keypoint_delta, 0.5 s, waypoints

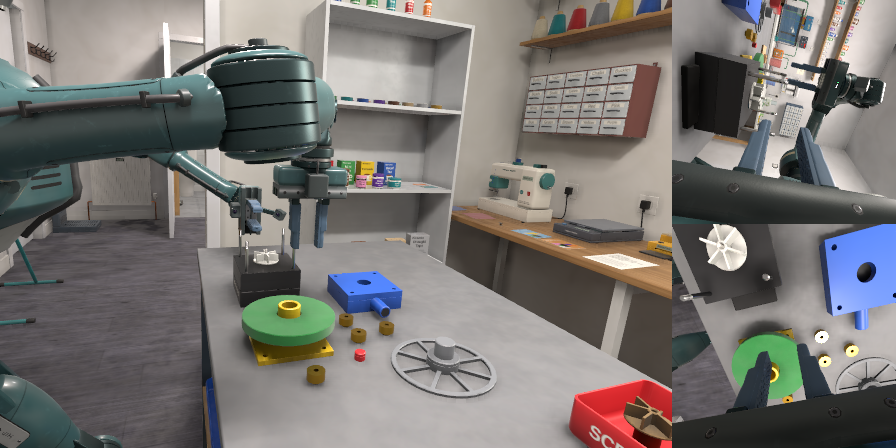R -37 181 657, -1 100 0, 94 1 35, 30. L -159 198 870, 34 -1 -94, 1 -100 1, 30. Base. Camera 323, 1 22 97, 100 -6 0

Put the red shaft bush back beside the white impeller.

R592576385499500499499500499 L500500500500500500500500500 B500500500
